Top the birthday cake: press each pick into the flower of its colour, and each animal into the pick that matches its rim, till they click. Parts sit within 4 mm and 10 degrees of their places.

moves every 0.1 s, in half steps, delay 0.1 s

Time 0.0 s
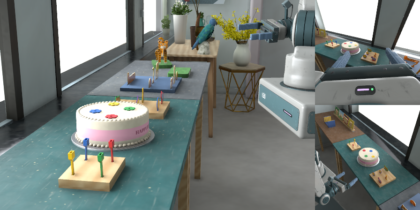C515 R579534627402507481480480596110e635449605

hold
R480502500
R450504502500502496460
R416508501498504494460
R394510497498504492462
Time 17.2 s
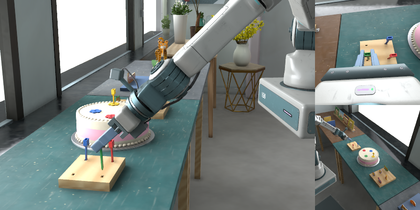C515 R469582476429570511515500599018e576483477

R509430584
R511442594
R511450602
R511458606500500502500
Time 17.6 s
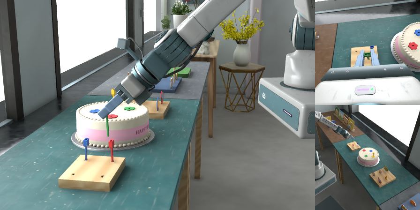C515 R471569495429569511515500599018e580472482

R511462606
R513468606e506492504
R511472610502500502500e496496504
R513478610e486500506
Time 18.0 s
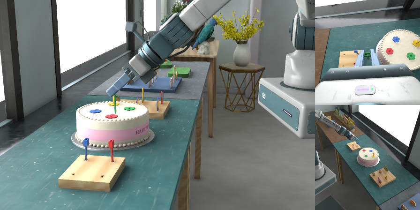C515 R474562517428568511515500599018e581469484

R511482610500502502500
R511486612500502502500
R511490614
R513494612
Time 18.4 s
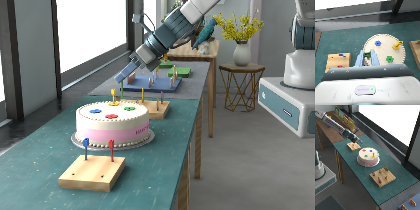C515 R476559540427567511515500599018e575469488

R513498606500500502500
R511500586e454512524
R507500562e464512518
R502500532e480506510
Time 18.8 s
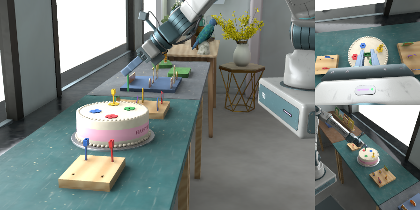C515 R478559558426567511515500599018e565471493

Re494502504
hold
R500500498
R500504500
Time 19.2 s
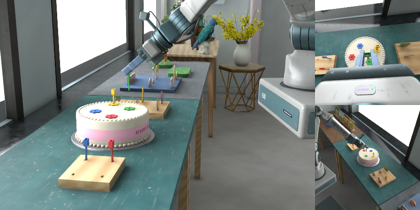C515 R478559560426567511515500599018e564471493

R500526500
R500548500
R500556500
R500550500
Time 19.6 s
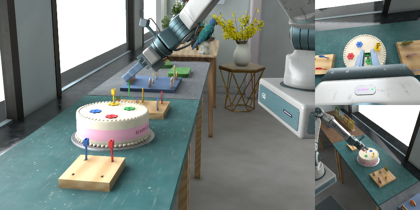C515 R478567560426567511515500599018e560478491

R500538500
R500528500
R500526500
R500526500
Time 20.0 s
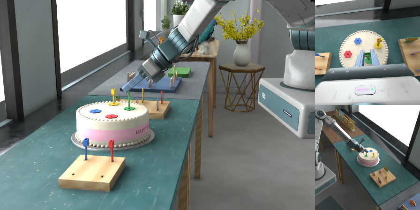C515 R478574560426567511515500599018e557485490

R500528500500498500500
R500532500e486534492
R500532500e486536492
R500530500e488530494
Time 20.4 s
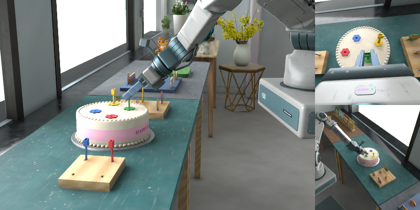C515 R478579560426566511515500599018e554491488

R500524500e492520496
hold
R498526498
hold
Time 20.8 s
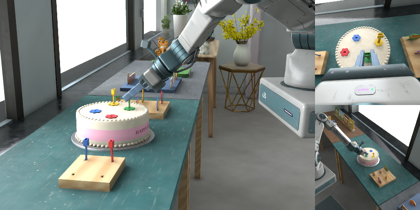C515 R479579560425565511515501599018e554492488

R498524498
R498510498
R500498498
R500496500
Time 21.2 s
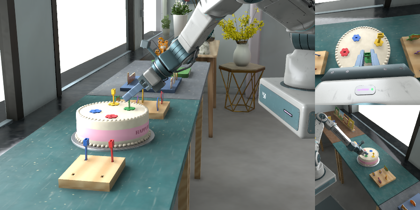C515 R478579560426566511515500599018e554492488

R500494500
hold
hold
R500494500498502500524
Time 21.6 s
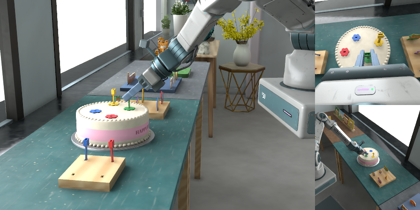C515 R478579560426567511514500599018e554490488

hold
hold
R502502500
hold
hold
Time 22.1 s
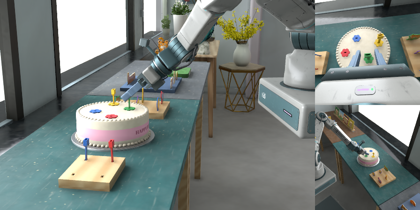C515 R478578560426567511515501599042e554489489

hold
R508482498
R514464492
R512452464e550452488
R499456436502500498500e566452479
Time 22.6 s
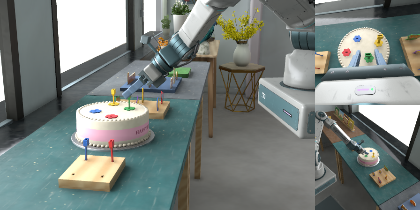C515 R480575559426567511515501599042e557486489

R487476410e566466473
R479498400500500498500e554486473
R475514398e540502474
R473522398500498498500e530510476
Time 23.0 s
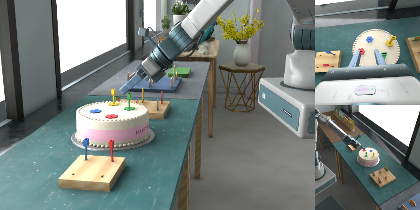C515 R477570540427568511515500599042e571479483

R473528400e522514478
R473532402500500498500e514518482
R473534402500500496500e508518484
R473536404e500520488
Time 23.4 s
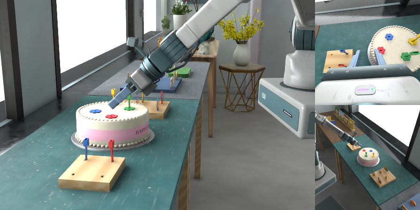C515 R472576519428569511515500599042e574482479

R471538406
R473536410
R479530428
R486522450500500498500
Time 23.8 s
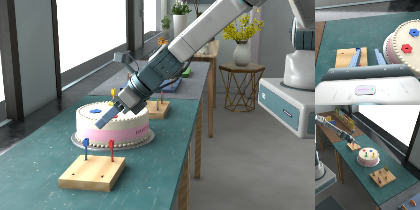C515 R466583500429569511515499599042e573487477

R492510476
R496502492
hold
hold
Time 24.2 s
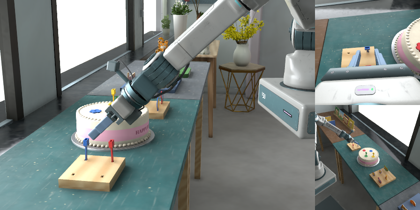C515 R465585495430570511515499599042e572487478

R478520504498500502500
R458538508
R456544508
R470532504
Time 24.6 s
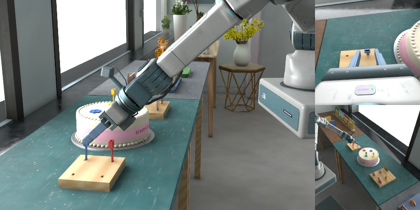C515 R459591496429570511515500599042e568492477

R488516502
R496506500
hold
R500500500500500500460
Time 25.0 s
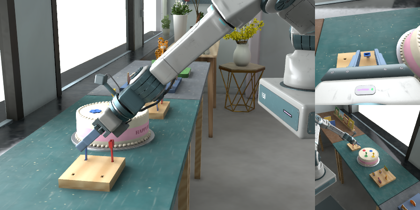C515 R457594497429570510515500599042e564496478

R500500500500500500460
R500500500500500500475
hold
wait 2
R500480502
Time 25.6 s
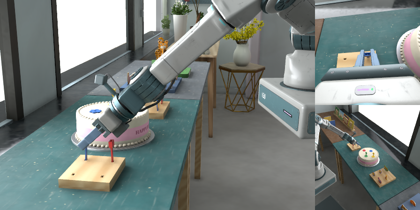C515 R457594497429570511515500599018e564496478

R500458508
R502436530
R501428558
R499426580500500498500
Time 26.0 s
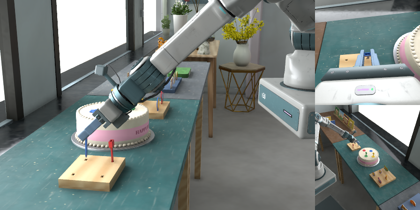C515 R457585500429570510515500599018e565485483

R497430590
R499436596500500498500
R499440598500500498500
R499444602500500498500
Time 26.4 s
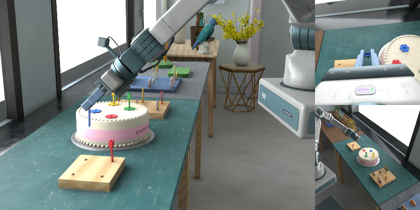C515 R456572516430570510515500599018e563474492

R497450604500500498500
R499458606
R499466602500500498500
R499480586
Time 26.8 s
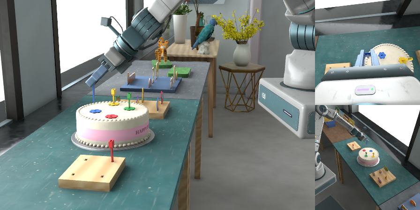C515 R456561540431571510514500599018e559461511

R499492562
R498500532
hold
R500500500
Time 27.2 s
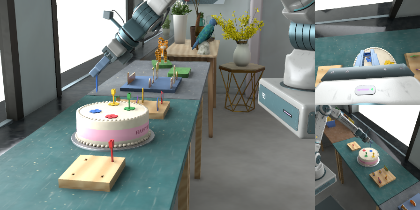C515 R456559551431572510514500599018e557460516

hold
R500504500
R494524500
R488546502500502498500
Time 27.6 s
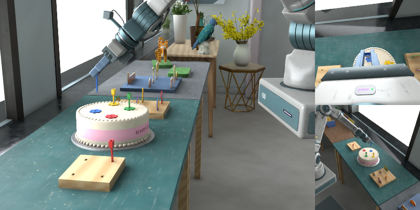C515 R456559551431572510514500599018e557461515

R488556502
R494552502
R500540500500500500500
R500528498
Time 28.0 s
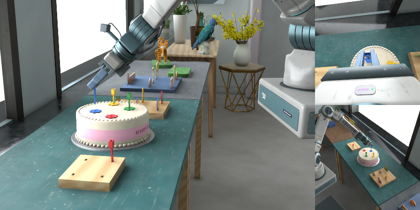C515 R454570552432572511515500599018e550471510

R500524500
R500526500
R500530500
R500532500
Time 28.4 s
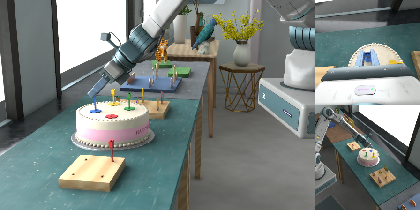C515 R454576552432572511515500599018e548476507

R500532500
R500530500
R500524500
hold
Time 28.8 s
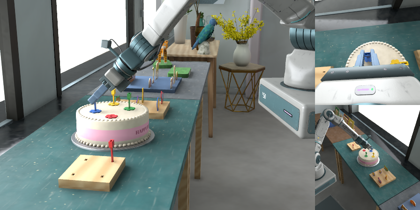C515 R454579552431571511515500599018e546480505

hold
R500510500
R500498500
R500496500
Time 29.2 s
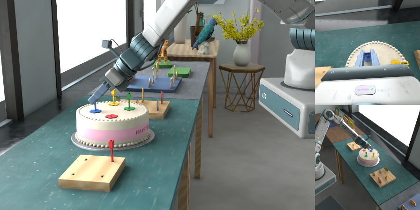C515 R454579552431572511515500599018e546480505

hold
hold
R500494500500500498524
hold
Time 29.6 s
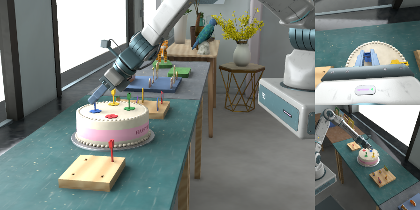C515 R454580552432572511515500599018e547479506

R502496500
hold
hold
hold
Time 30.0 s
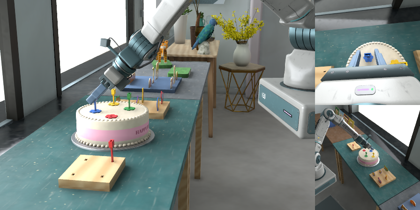C515 R454579552432573511515499599042e547478507

R512482496
R524466486
R542466456
R551480424
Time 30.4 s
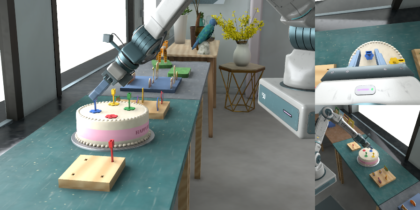C515 R458574548432573511515500599042e552472505

R551498402500500502500
R549512396
R547520398
R545524396e563526429
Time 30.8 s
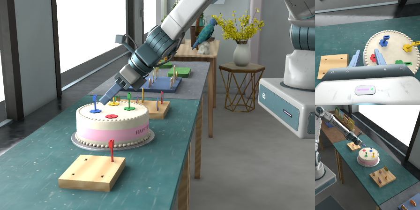C515 R469575527431572511515500599042e566473491

R543528396e567538425
R541530394e569544427
R539530396e567542439
R539530402
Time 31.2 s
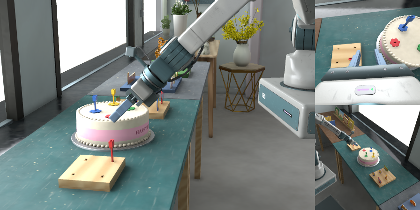C515 R478581505431572511515500599042e580481477

R531526422
R521520442
R510510470
R504504490
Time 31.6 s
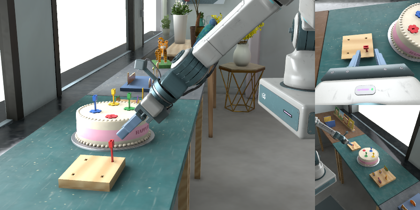C515 R483585493431572511515499599042e587484472

hold
hold
hold
hold
R482510504498498502500
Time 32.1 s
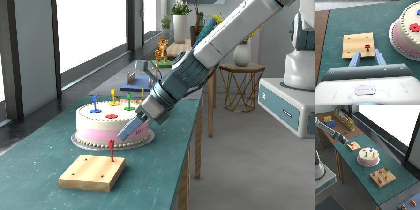C515 R483585493431572511515500599042e586484472

R464520506
R456532506
R462534504
R474530504
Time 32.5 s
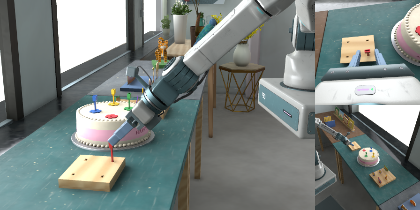C515 R475591494431572510515500599042e580491472

R482522504
hold
R498504502
hold
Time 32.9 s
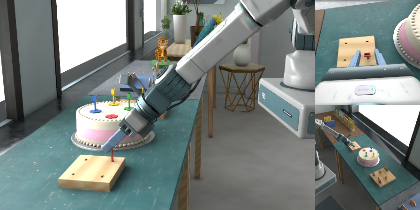C515 R473594494431572510514501599042e577494472

R500500500500500500460
R500498500500500500460
R500498500500500500460
hold
hold
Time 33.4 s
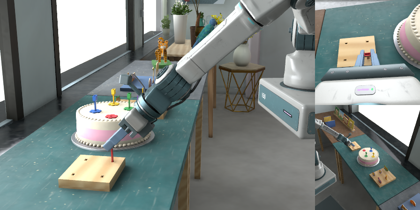C515 R473594494431571510514501599018e577494472

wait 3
R500480502
R498458508
R494438534
R491432564500500502500e496448528
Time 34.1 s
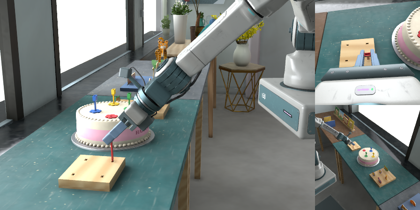C515 R472588495431571510514500599018e577490473

R487430584e494454528
R489432594502502504500e488458532
R487434598e482456538
R487438600e480458540
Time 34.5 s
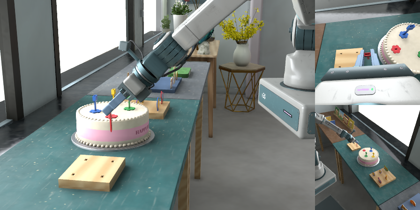C515 R470572515429570511515500599018e575477482

R487440600502500502500e476458544
R489444596502500504500
R491454578
R493468556
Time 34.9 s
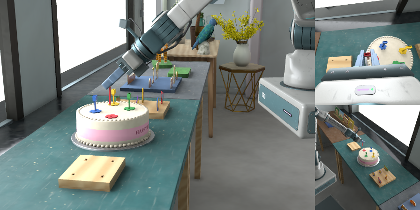C515 R467561534428569511515500599018e570469491

R496482530
hold
hold
hold
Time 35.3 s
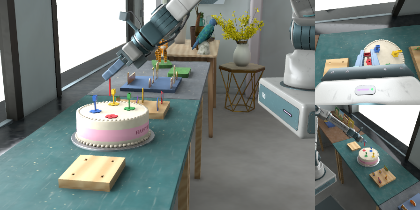C515 R467558538428569511515500599018e569467493

R500526502
R500550502
R500560500
R502552500498500500500
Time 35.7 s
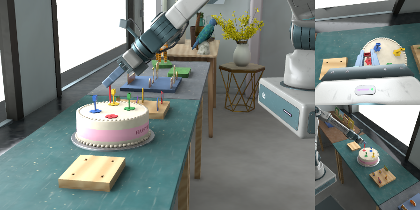C515 R467567538428569511515499599018e566475489

R502540502
R500530500
R500526498
R500526500
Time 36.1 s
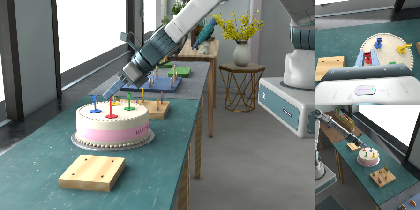C515 R467573538428569511515500599018e564481486

R500530500
R500532500
R500532498
R500530500
